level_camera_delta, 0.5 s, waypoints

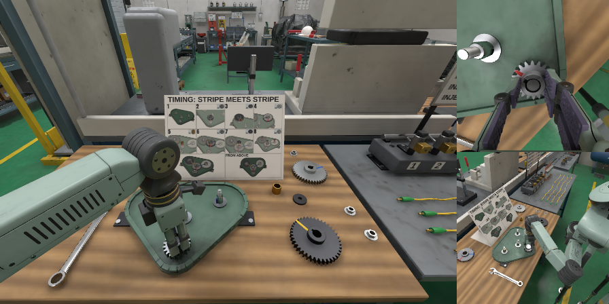R -125 424 257, 0 100 0, 56 0 -83, 35. Base. Camera 484, 0 57 82, 100 0 0

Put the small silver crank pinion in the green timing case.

R499500500500499500514 B500500499
